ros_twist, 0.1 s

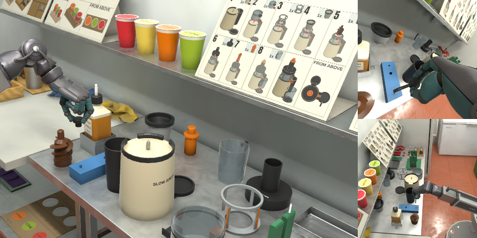R 633 -200 203, 1 0 -100, 53 -85 0, 23, tips 15 28 121, 24 66 123, 6 66 122, -8 29 64, -17 31 57. Base. Camera -112 -1040 711, 77 49 -41, 56 -83 6

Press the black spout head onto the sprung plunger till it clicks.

twist: {linear: {x: 0.058, y: 0.033, z: 0.182}, angular: {x: 0.00, y: 0.00, z: 0.48}}
gripper: {position: 0.008}
thumb: {thumb_x: 0.000, thumb_y: 0.000, thumb_z: 0.000}
index: {index_x: 0.000, index_y: 0.000, index_z: 0.000}
middle: {middle_x: 0.000, middle_y: 0.000, middle_z: 0.000}
ring: {ring_x: 0.000, ring_y: 0.000, ring_z: 0.000}
little: {little_x: 0.000, little_y: 0.000, little_z: 0.000}
cmd_vel: {linear: {x: 0.000, y: 0.000}, angular: {z: 0.00}}
